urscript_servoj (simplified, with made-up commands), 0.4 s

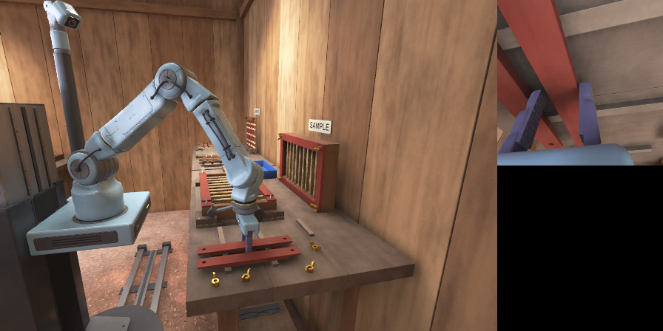R joints 21 46 -13 100 5 42 -55, 523 -262 28, -1 0 -100, -3 100 0, 42. Torso joints 497. Base. Camera 403 -864 391, 21 95 -23, 98 -21 0
servoj([0.3647, 0.8094, -0.2199, 1.7415, 0.0837, 0.7270, -0.9537])
rq_move(107)
set_torso([0.497])
set_base([0.000, 0.000, 0.0000])

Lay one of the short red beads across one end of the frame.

servoj([0.3681, 0.8194, -0.2177, 1.7379, 0.0881, 0.7178, -0.9515])
set_base([0.000, 0.000, -0.0001])
